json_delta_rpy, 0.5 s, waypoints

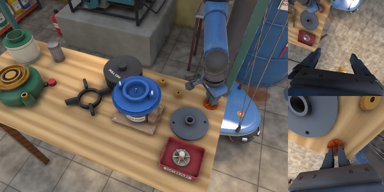R 450 -191 31, -9 15 -98, -87 -49 0, 17. L 637 -38 327, 0 0 -100, 0 100 0, 94. Base. Camera 973 -350 716, -59 -13 -80, -15 99 -4

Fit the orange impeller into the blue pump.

{"right": {"position": {"x": 15.1, "y": -47.7, "z": 76.1}, "rotation": {"roll": -4.8, "pitch": 0.1, "yaw": -31.6}, "grip": 0.01}, "left": {"position": {"x": 0.0, "y": -0.1, "z": 0.0}}}
